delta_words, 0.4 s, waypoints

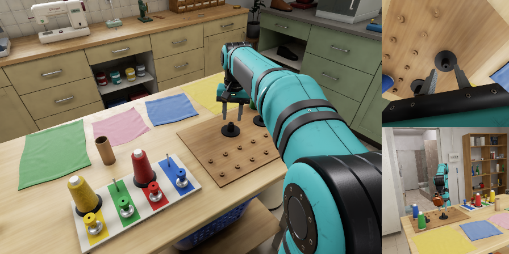R 122 500 673, -1 100 0, -98 -1 22, 41. Camera 579, -3 63 78, 100 6 0

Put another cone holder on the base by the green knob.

R left 2 down 43 tipaway 0
